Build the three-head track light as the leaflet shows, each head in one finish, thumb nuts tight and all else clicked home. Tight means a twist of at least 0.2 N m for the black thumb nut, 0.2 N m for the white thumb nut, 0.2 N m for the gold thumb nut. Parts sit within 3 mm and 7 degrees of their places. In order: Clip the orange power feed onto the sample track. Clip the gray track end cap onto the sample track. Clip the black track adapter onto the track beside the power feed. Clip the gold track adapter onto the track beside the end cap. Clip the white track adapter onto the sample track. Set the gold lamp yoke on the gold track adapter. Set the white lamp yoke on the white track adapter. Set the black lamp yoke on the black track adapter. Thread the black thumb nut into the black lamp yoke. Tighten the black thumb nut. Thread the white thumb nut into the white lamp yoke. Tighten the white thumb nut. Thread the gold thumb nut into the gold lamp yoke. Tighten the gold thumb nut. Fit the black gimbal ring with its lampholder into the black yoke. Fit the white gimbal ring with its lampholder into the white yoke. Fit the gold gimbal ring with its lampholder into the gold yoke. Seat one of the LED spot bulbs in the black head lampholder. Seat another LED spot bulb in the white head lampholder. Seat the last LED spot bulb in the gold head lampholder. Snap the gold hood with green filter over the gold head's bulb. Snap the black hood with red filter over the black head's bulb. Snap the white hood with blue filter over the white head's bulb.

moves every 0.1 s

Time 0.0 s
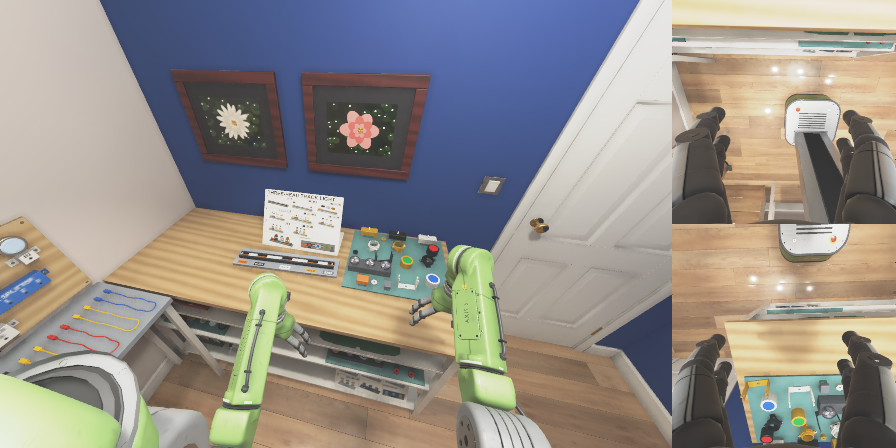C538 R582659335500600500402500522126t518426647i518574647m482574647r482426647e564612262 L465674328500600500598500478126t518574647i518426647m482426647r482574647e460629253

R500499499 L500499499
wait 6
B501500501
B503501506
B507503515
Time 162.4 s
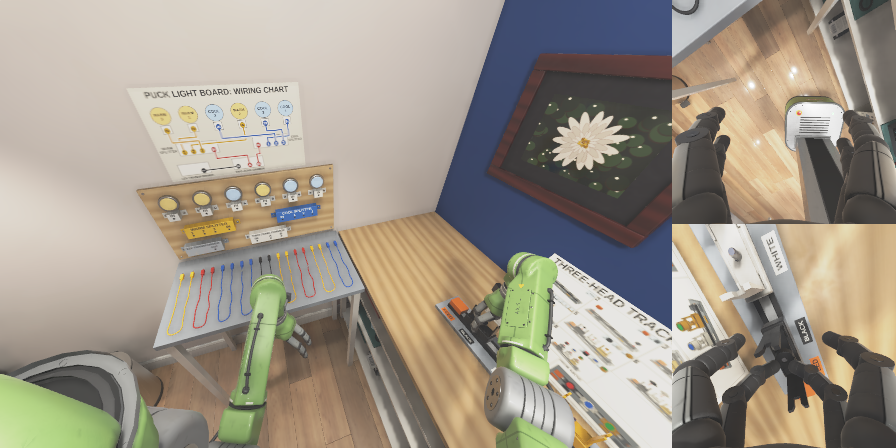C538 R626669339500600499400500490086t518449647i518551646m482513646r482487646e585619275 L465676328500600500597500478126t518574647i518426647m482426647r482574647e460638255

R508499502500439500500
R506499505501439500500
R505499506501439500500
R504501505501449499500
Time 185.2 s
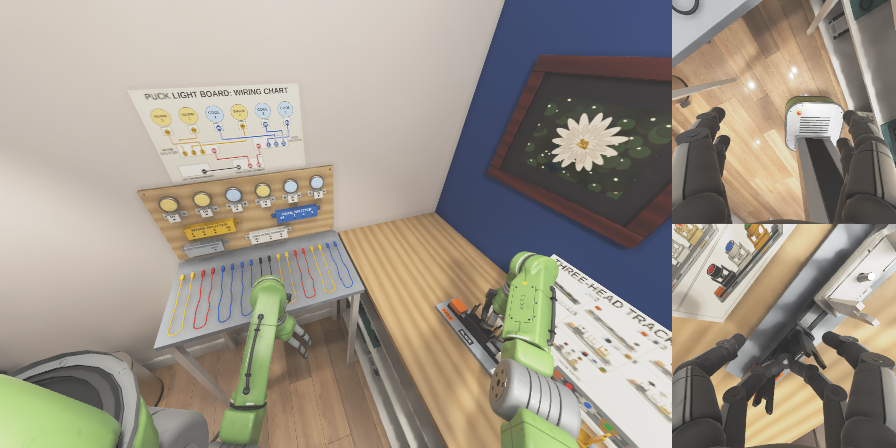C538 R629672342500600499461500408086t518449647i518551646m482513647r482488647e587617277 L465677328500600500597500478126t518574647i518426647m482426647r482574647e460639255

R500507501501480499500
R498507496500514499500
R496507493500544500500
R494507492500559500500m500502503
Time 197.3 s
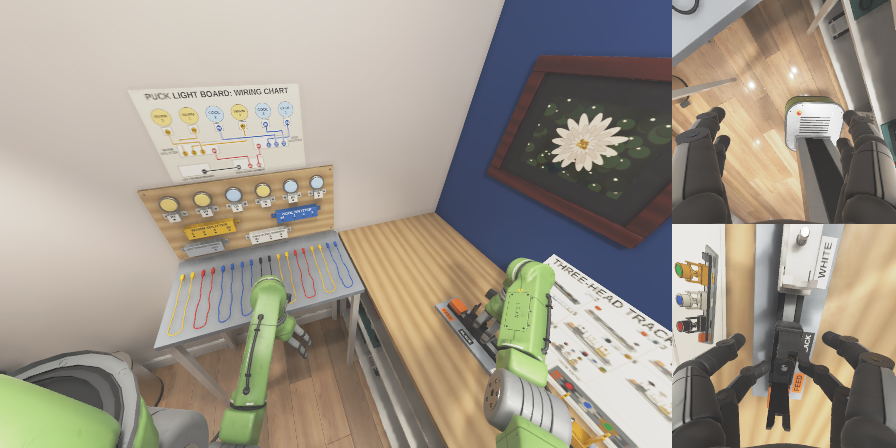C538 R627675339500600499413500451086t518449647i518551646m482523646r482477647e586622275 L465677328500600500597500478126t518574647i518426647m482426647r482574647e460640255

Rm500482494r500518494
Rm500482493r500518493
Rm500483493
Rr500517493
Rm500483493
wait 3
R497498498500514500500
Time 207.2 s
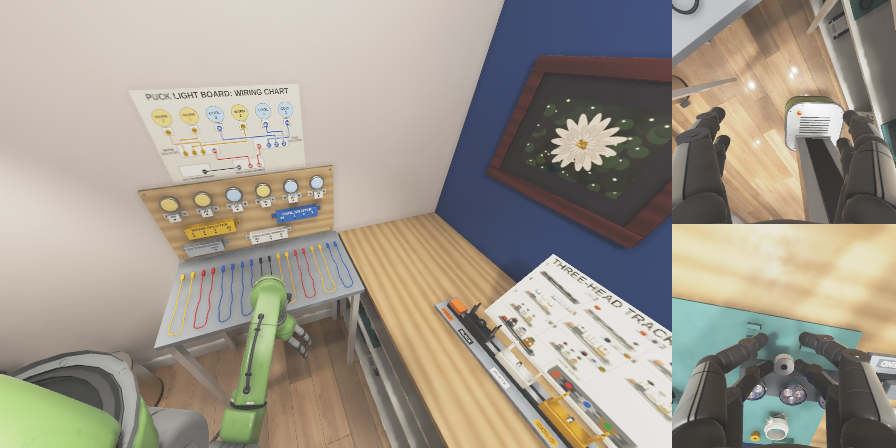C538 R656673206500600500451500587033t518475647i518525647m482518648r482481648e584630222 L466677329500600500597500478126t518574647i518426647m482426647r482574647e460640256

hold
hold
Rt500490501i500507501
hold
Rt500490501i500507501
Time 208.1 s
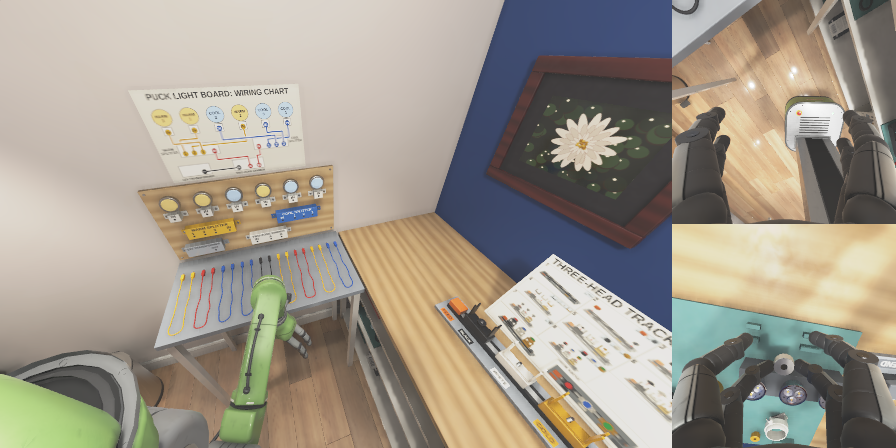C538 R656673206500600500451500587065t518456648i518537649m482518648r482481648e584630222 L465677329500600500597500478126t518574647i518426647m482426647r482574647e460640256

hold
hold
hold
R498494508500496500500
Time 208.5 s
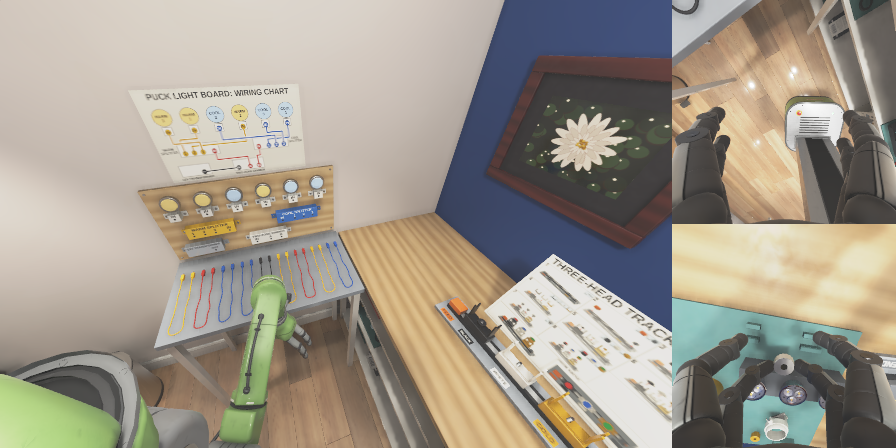C538 R656673206500600500451500587073t518452647i518541648m482518648r482481648e584630222 L465677329500600500597500478126t518574647i518426647m482426647r482574647e460640256

R497489518500491500500
R495485528500486500500 L499500500
R493484536500482500500
R492482544500476500500
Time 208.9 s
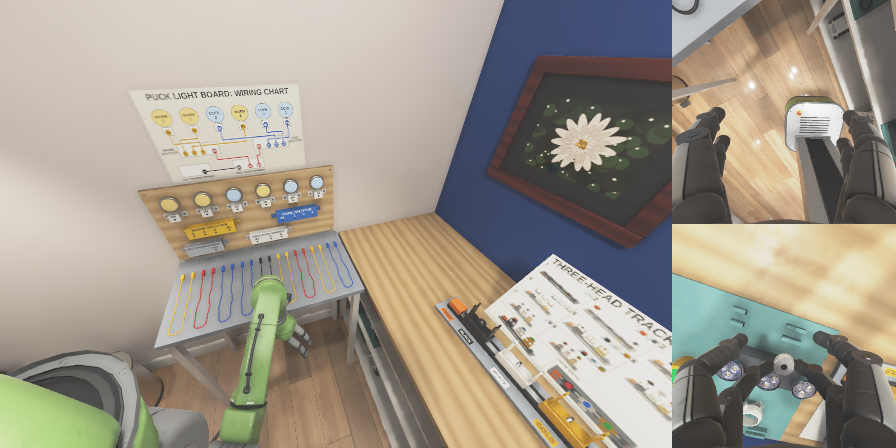C538 R655668217500600500436500577073t518452647i518541648m482518648r482481648e582627226 L465677329500600500597501478126t518574647i518426647m482426647r482574647e460640256

R492482548500472500500
R491482550501469501500
R491481551501466501500
R492481550501465500500
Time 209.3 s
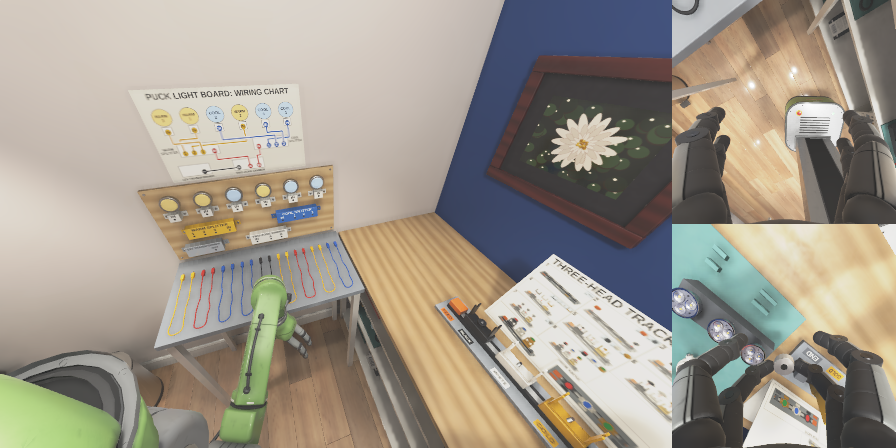C538 R652660237500600499409500541073t518452647i518541648m482518648r482481648e579621231 L466677329500600500597501478126t518574647i518426647m482426647r482574647e460640256

R492483549501464500500
R492486549501464501500
R491489549501464501500
R492493550501464500500
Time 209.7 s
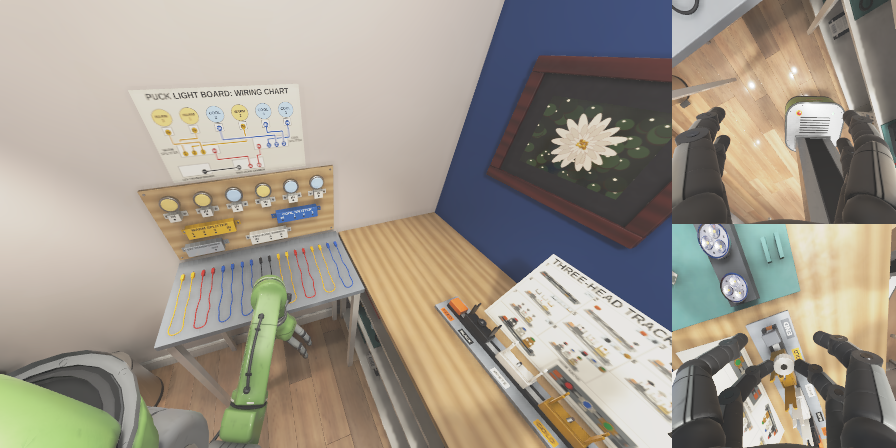C538 R649654259499600499401499489073t518452647i518541648m482518648r482481648e579615236 L466677329500600500597500478126t518574647i518426647m482426647r482574647e460640256

R492497550501464500500e506499516
R492499551501464500500
R492499552501465500500
R491499553501466500500
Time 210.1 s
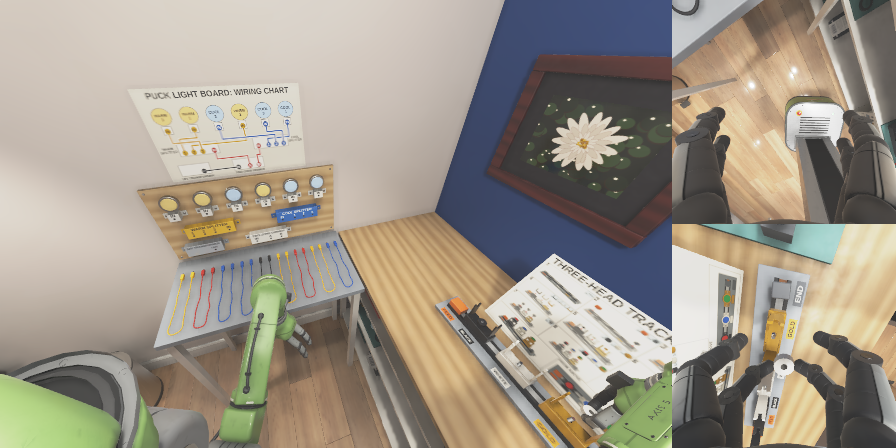C538 R645653281499600499420499441073t518452647i518541648m482518648r482481648e582613244 L465677329500600500597500478126t518574647i518426647m482426647r482574647e460639256

R491499553501467500500
R491499553501468499500
R492501551502471499500
R493506542502476500500e506496521
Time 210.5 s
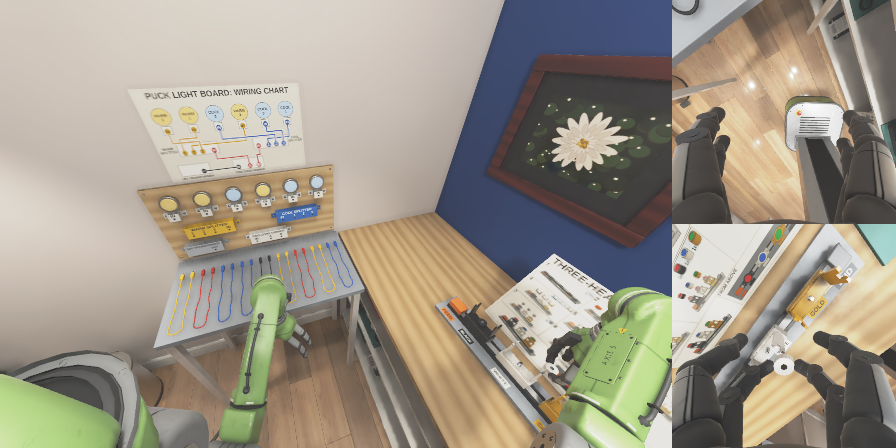C538 R642653303500600499455499411073t518452647i518541648m482518648r482481648e586610255 L465677329500600500597500478126t518574647i518426647m482426647r482574647e460639256

R495512530501481500500
R497521516501488499500
R499528506501494499500
R500526501
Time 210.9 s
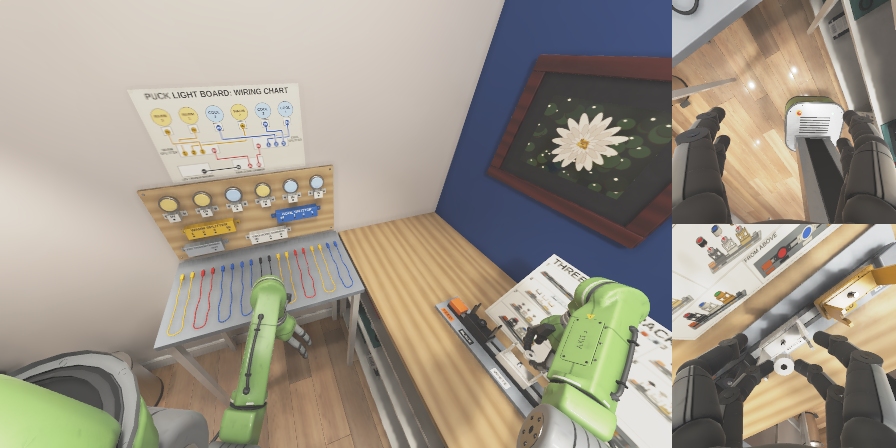C538 R641662312500600498474498403073t518452647i518541648m482518648r482481648e587613259 L465677328500600500597500478126t518574647i518426647m482426647r482574647e460639255

R500520499
R500510499
R499503499
hold
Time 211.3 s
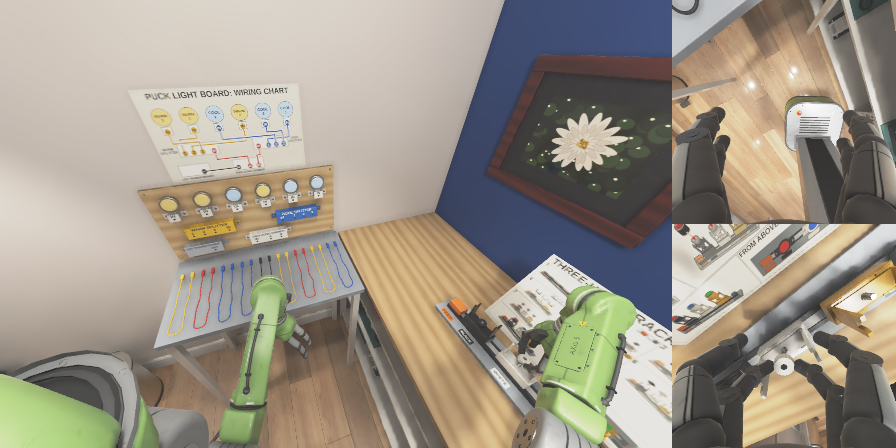C538 R641668312500600499474499403073t518452647i518541648m482518648r482481648e586616259 L465677328500600500597500478126t518574647i518426647m482426647r482574647e460639256

hold
R500502498501501500500
R500504498502501500500
R500505498
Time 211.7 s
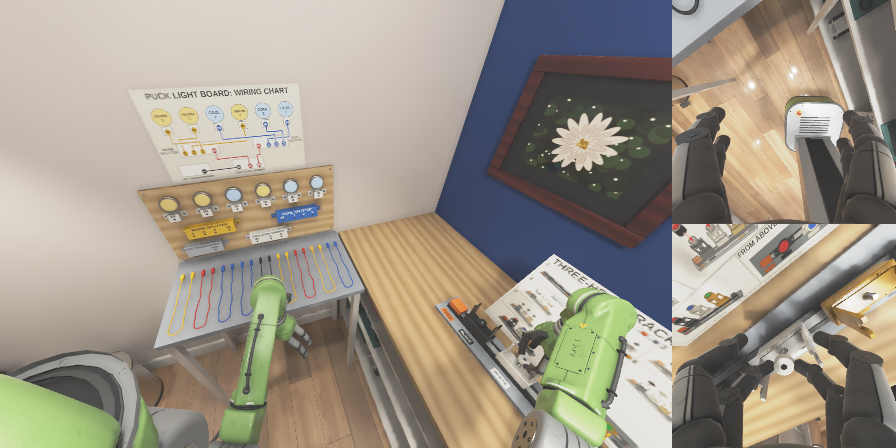C538 R641669312500600500473500404073t518452647i518541648m482518648r482481648e586617258 L465677328500600500597500478126t518574647i518426647m482426647r482574647e460639256

R499505499
R500506499
R500506499
R499504499
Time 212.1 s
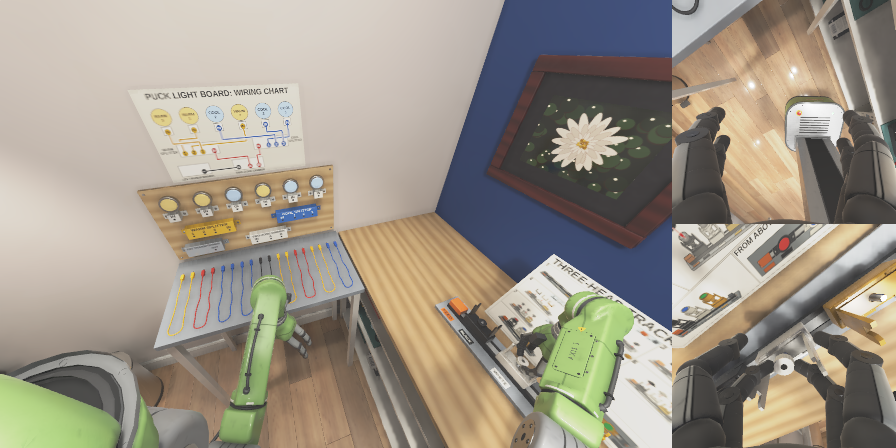C538 R641671312500600501473501404073t518452647i518541648m482518648r482481648e586618258 L465677329500600500597500478126t518574647i518426647m482426647r482574647e460639256

hold
hold
hold
R499502499
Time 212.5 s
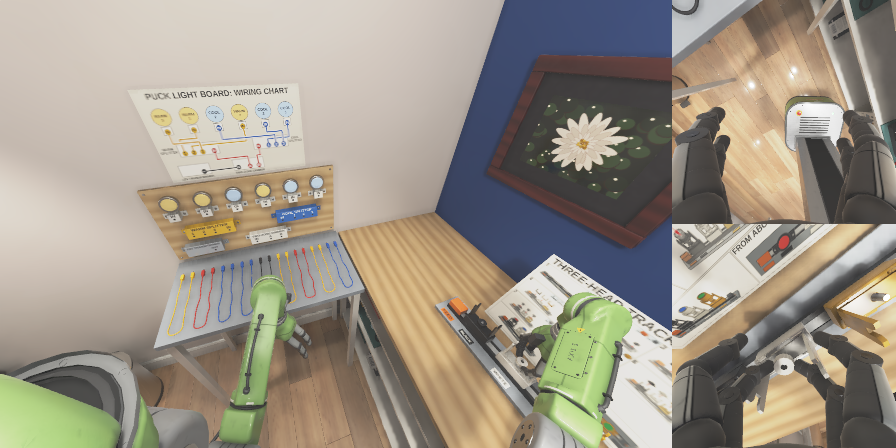C538 R641672312500600501473501404073t518452647i518541648m482518648r482481648e586619258 L465677329500600500597500478126t518574647i518426647m482426647r482574647e460639256

R499504499
R499503499
R499501499500503500500
R498500497500521500500
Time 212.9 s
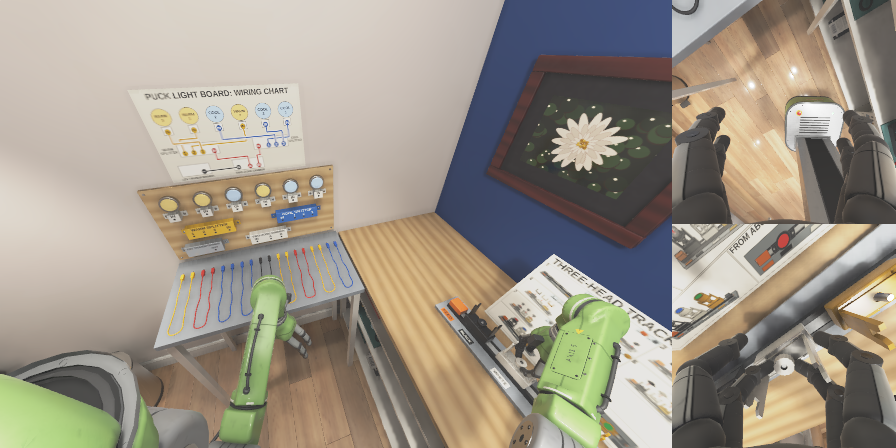C538 R641673312500600501472501404073t518452647i518541648m482518648r482481648e586619258 L465677329500600500597500478126t518574647i518426647m482426647r482574647e460639256

R496500494500540500500
R495500493500550500500
R494500494500552500500
R493500496500551500500
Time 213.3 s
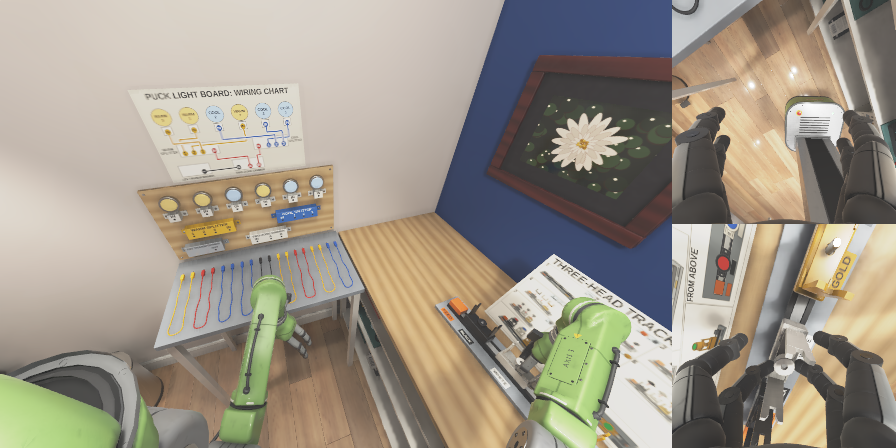C538 R639673310500600501419501441073t518452647i518541648m482519648r482481648e584623256 L466677329500600500597500478126t518574647i518426647m482426647r482574647e460639256

R492500497500551500500
R491500498500552500500
R491500500500552501500
R492500501500552501500
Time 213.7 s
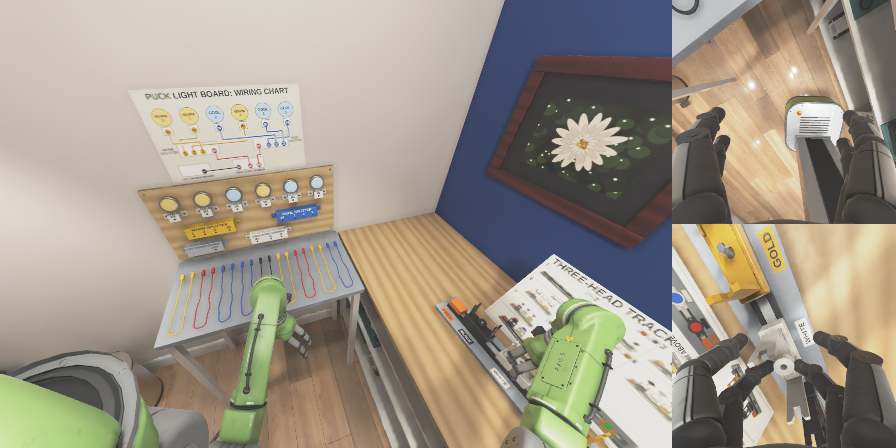C538 R636673309501600500401501512073t518452647i518541648m482518648r482481648e582627255 L466677329500600500597500478126t518574647i518426647m482426647r482574647e460640256

R493499502500548500500
R495499501499530500500
R498499500500512501500
R499500500500502501500
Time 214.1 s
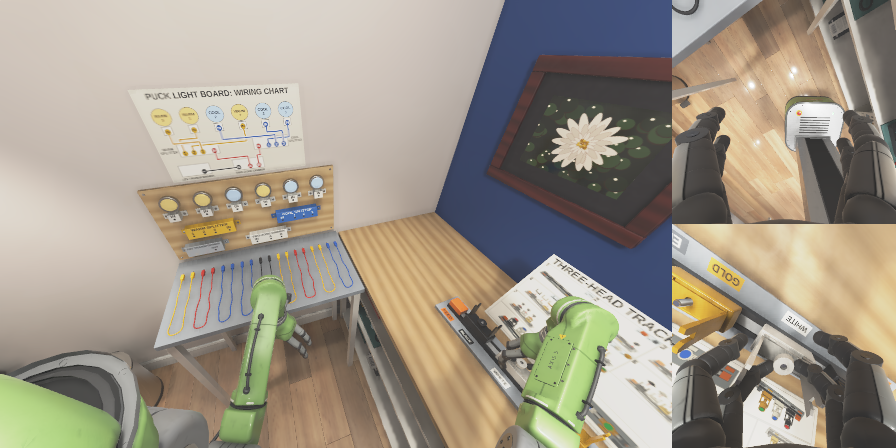C538 R634673310501600500417501555073t518452647i518541648m482518648r482480648e582629256 L466677329500600500597500478126t518574647i518426647m482426647r482574647e460639256

hold
Rt500497499i500505499m500504500r500496500
Rm500503499r500497499
Ri500505499
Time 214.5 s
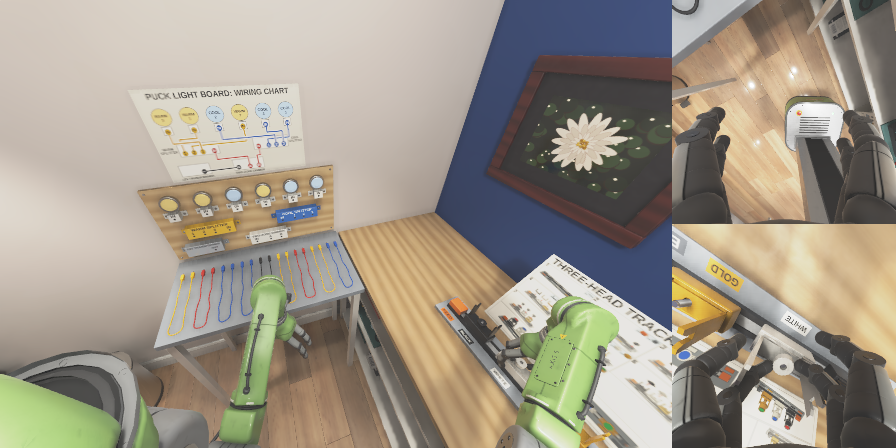C538 R634674310500600500417500555079t518450647i518544648m482520648r482478647e582629256 L465677329500600500597500478126t518574647i518426647m482426647r482574647e460639256

R500499499i500505499m500504500r500496500
Ri500505499m500504500r500496500
Rm500504500r500496500
Rm500503500r500496500
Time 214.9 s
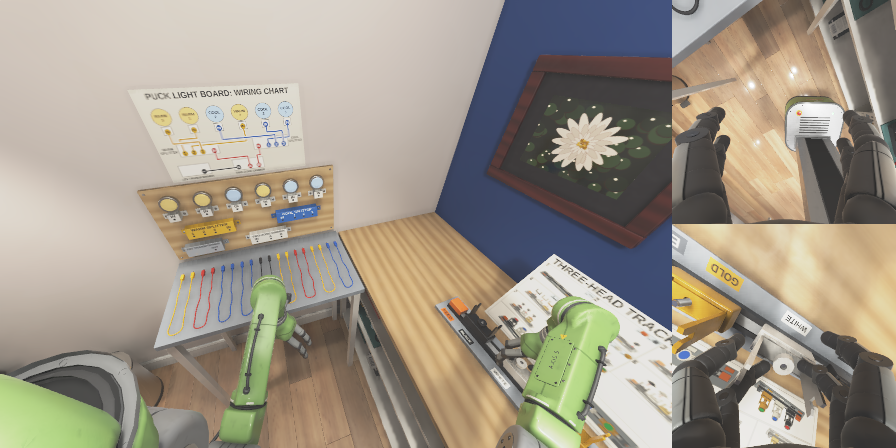C538 R634674310500600500417500555085t518449646i518550647m482524647r482474647e582629256 L465677329500600500597500478126t518574647i518426647m482426647r482574647e460639256

Rm500504500r500496500
Rr500496499
Rm500503499
Rm500503499r500498500
Rm500503500
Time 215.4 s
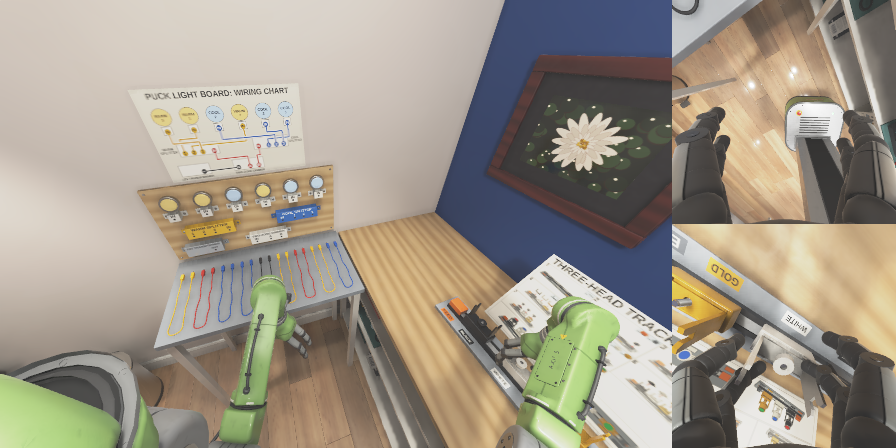C538 R634674310500600500417500555085t518449646i518551647m482529646r482469646e582629256 L465677329500600500597500478126t518574647i518426647m482426647r482574647e460639256

hold
R499498499
R499491499m500501500
R499484498
R500487499
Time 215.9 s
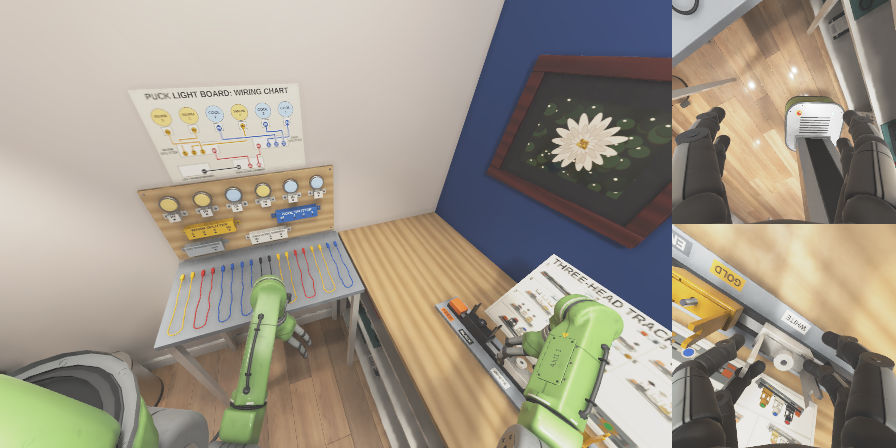C538 R634670309500600500417500555085t518449646i518551647m482531647r482469647e582627256 L465677329500600500597500478126t518574647i518426647m482426647r482574647e460639256

hold
hold
hold
R499499499
Rm500489501r500511501
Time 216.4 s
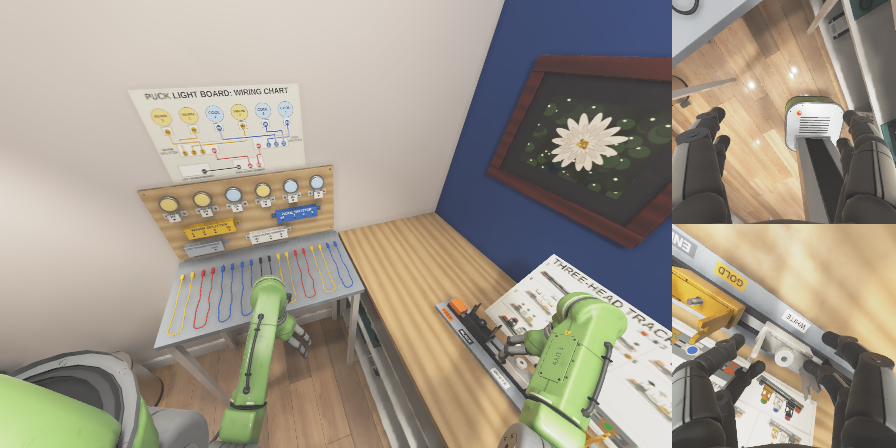C538 R634669309500600500417500555085t518449646i518551647m482531647r482469647e583627256 L465677329500600500597500478126t518574647i518426647m482426647r482574647e460639256

hold
Rm500488500r500512500
Rm500489499r500511499
hold
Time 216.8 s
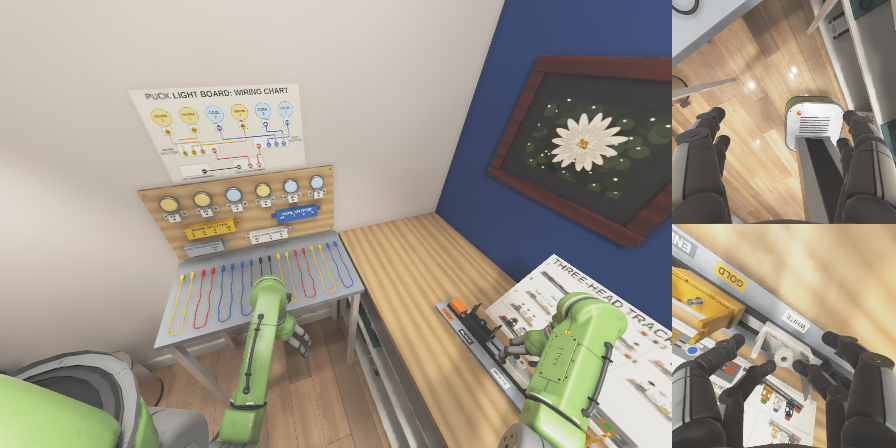C538 R634669309500600500417500555085t518449646i518551647m482516647r482484647e583627256 L465677329500600500597500478126t518574647i518426647m482426647r482574647e460639256

hold
hold
hold
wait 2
R503501498500475499500
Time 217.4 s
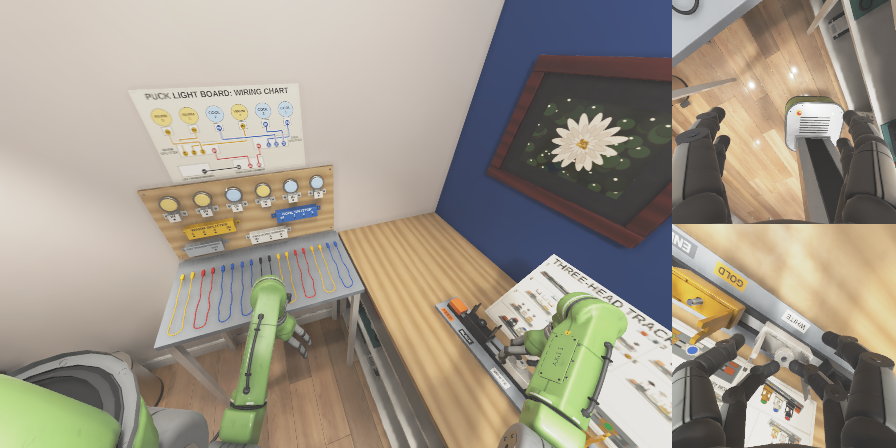C538 R634669309500600500415500552085t518449646i518551647m482513647r482487647e583627256 L465677329500600500597500478126t518574647i518426647m482426647r482574647e460639256

R507502497500450499500
R509501497500440500500
R508500499500440500500
R508499501500439500500
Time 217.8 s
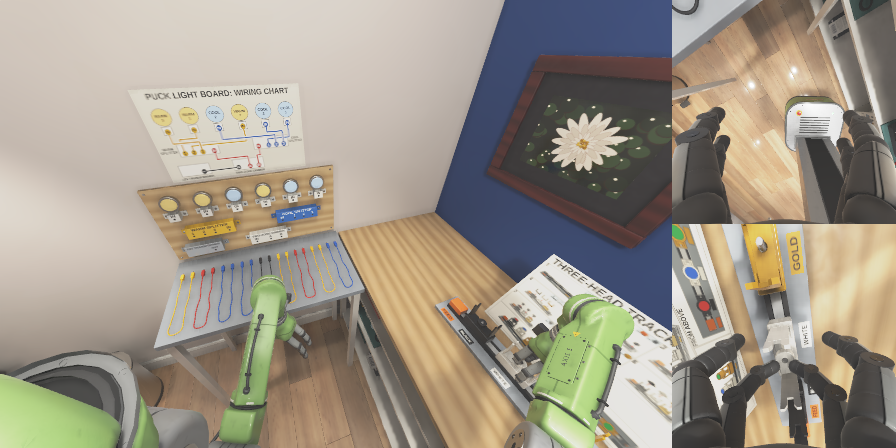C538 R638670309500600500405500469086t518449646i518551646m482513647r482487647e584623256 L465677329500600500597500478126t518574647i518426647m482426647r482574647e460639256

R507499503500439500500e505485503 Le500501501
R506498505501439500500
R505499506501442500500
R503504504501458499500
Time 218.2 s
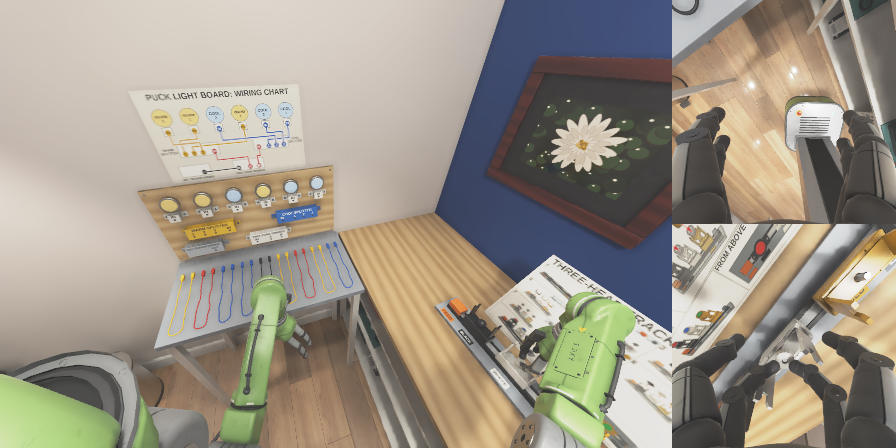C538 R641671311500600500460500408086t518449646i518551646m482513647r482487647e586618258 L465678329500600500597500478126t518574647i518426647m482426647r482574647e460640256

R500508502501480499500
R497507497500515500500
R496506493500544500500
R494506493500559500500m500502502
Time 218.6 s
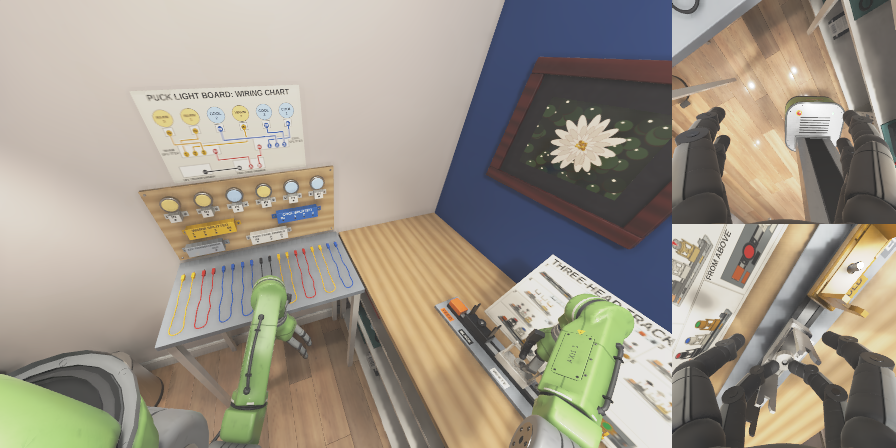C538 R641672311500600501435501424086t518449646i518551646m482512645r482486647e586620258 L466678329500600500597500478126t518574647i518426647m482426647r482574647e461640257

R492506493499562500500m500502503r500502499
R490506495499563500500m500501503
R489506497499563500500m500500503r500501500
R489506500500563500500m500501503
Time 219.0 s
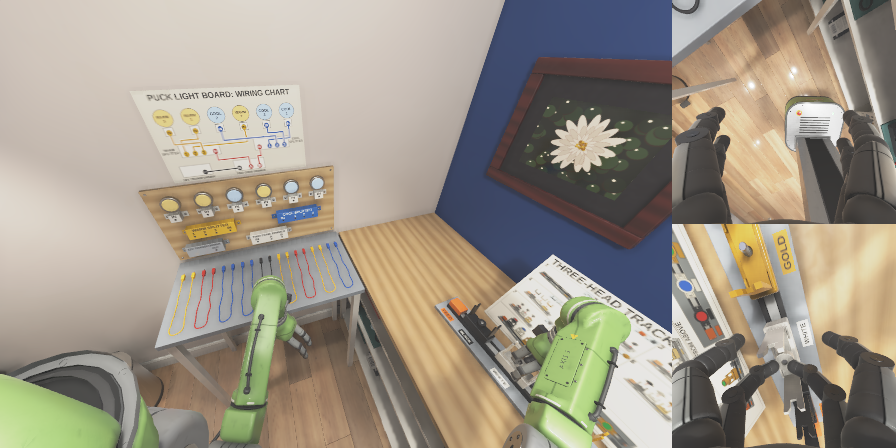C538 R637671309501600501400501503086t518449646i518551646m482511646r482486647e584625256 L466678329500600500597500478126t518574647i518426647m482426647r482574647e461640257

R491506502499560501500m500503503r500503499
R494502502499544501500m500505503r500504498
R497497501499522500500m500508503r500506498
R502497499499487500500m500510502r500507497
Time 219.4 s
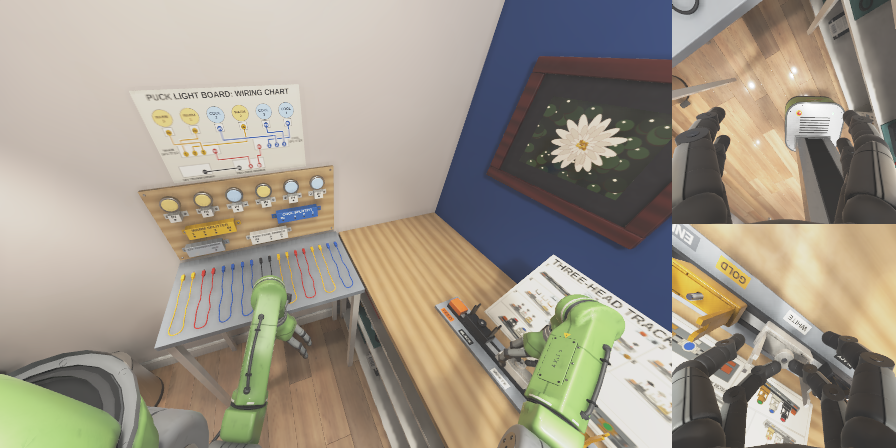C538 R635671309501600500413501549086t518449646i518551646m482515649r482490646e582627256 L466678329500600500597500478126t518574647i518426647m482426647r482574647e460640256

R506498498500457500500m500509500r500501500
R507499497500442500500m500500498r500497501
R507498498500439500500m500495498
R508498501500439500500m500494499r500497501
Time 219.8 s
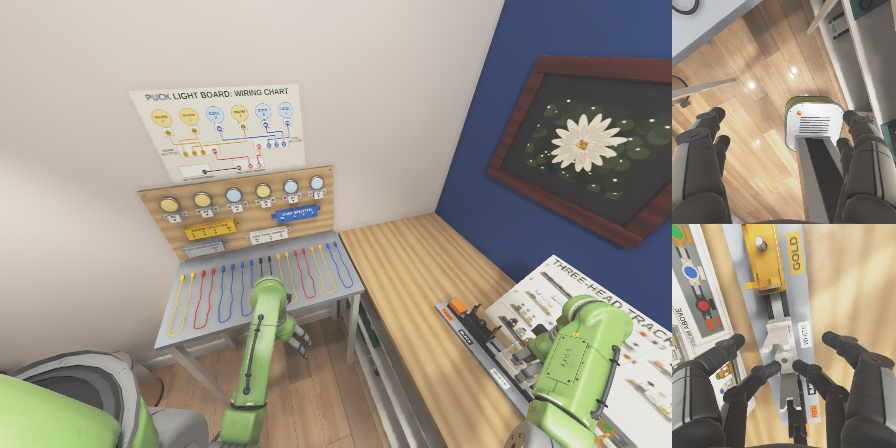C538 R638670309500600500405500469086t518449646i518551646m482516647r482488646e584624256 L466678329500600500597500478126t518574647i518426647m482426647r482574647e460640256

R508499503500439500500
R506500505500439499500
R505500506501442499500
R503503505501458500500
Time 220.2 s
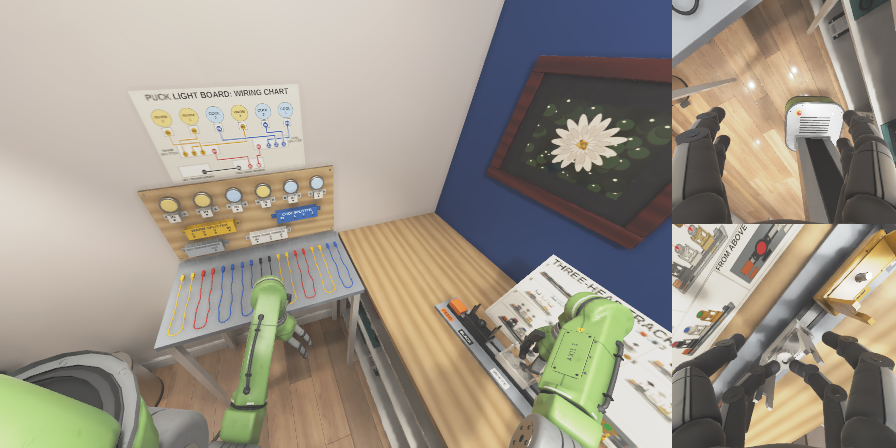C538 R641671311500600500460500408086t518449646i518551646m482513647r482487646e586619258 L465678328500600500597500478126t518574647i518426647m482426647r482574647e460640256

R500507501500481500500
R498507496500515500500m500499500
R496507493500544500500e495509495
R494506492500559500500m500500502r500502500e493510493
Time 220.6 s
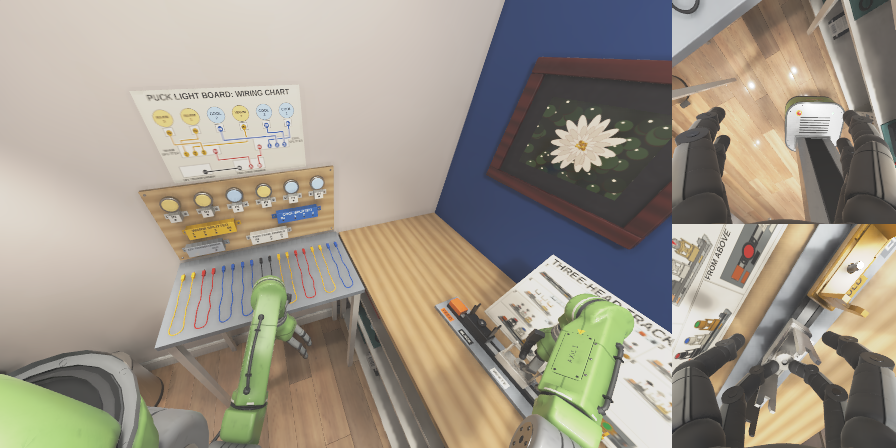C538 R641672311500600501435501424086t518449646i518551646m482513646r482486647e586620258 L466678329500600500597500478126t518574647i518426647m482426647r482574647e461640256

R492506493500562500500
R491506495499563500500m500500503r500503499
R490506497499563500500r500504499
R490506500499563500500m500501503r500505498
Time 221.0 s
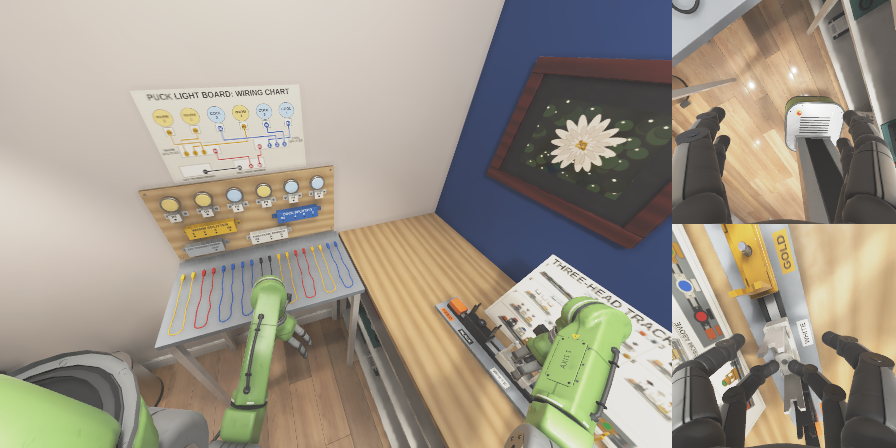C538 R637671309501600501400501503086t518449646i518551646m482512647r482486647e584624256 L466678329500600500597500478126t518574647i518426647m482426647r482574647e461640257

R490506502499560500500r500505497
R493502502499544500500m500503502r500506496
R497498501499521501500m500505502r500503498
R503497499499487501500m500508501r500498501
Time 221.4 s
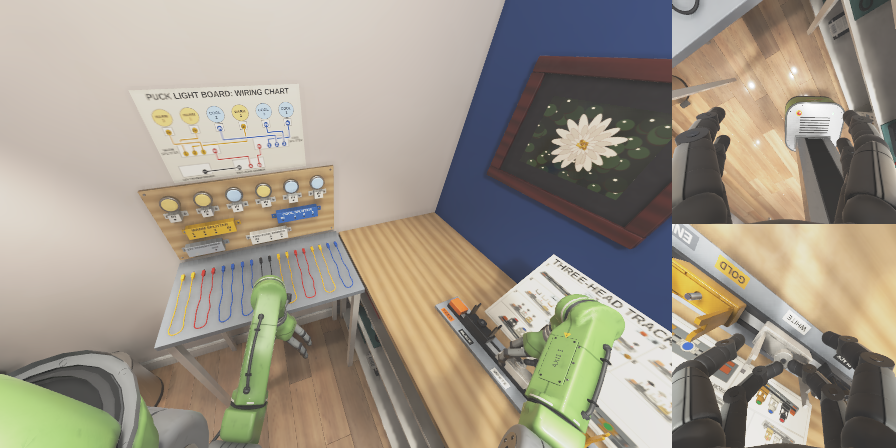C538 R635671310500600500412500548086t518449646i518551646m482513648r482491644e582627256 L466678329500600500597500478126t518574647i518426647m482426647r482574647e460640256

R507498497500458500500m500509500r500496502
R508498496500443500500m500501499r500497502
R507498498500439500500m500497499
R507498501500439499500m500495499r500499501
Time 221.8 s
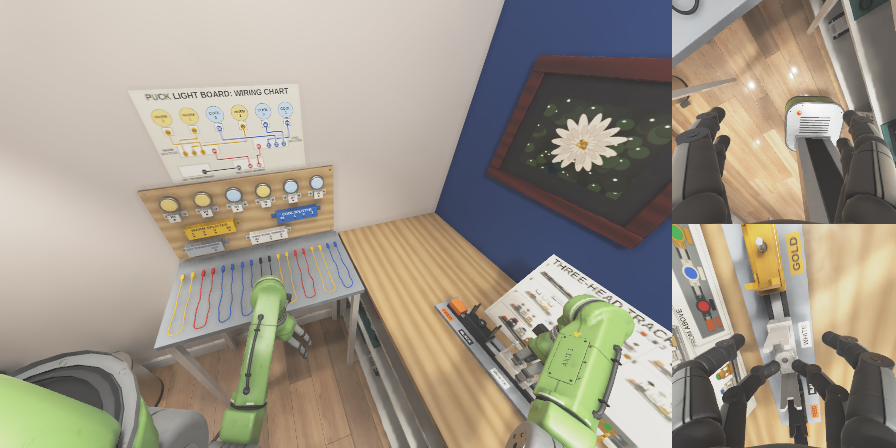C538 R638670309500600500405500469086t518449646i518551646m482516647r482487646e584623256 L465677329500600500597500478126t518574647i518426647m482426647r482574647e460640256

R507499504501439499500
R507500506501439500500
R505501506500442500500
R503504504500458499500
